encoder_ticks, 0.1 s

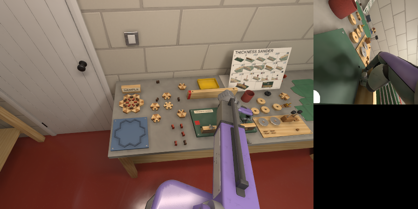R joints 0 76 145 -55 -85 69, 640 -163 46, -37 -35 -86, 40 -90 19, 0, tips 15 34 121, 15 64 122, 6 35 85, -9 31 76, -18 32 68. Torso joints 699. Base. Camera 26 196 831, 57 20 -80, 33 -94 0
2045,2909,145,1419,1079,2835,0,15,34,121,15,64,122,6,35,85,-9,31,76,-18,32,68,699,0,0,2048

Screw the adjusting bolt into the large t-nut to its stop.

2009,2864,139,1275,1079,2971,0,16,45,117,17,53,120,6,33,81,-9,30,73,-16,31,65,699,0,0,2048
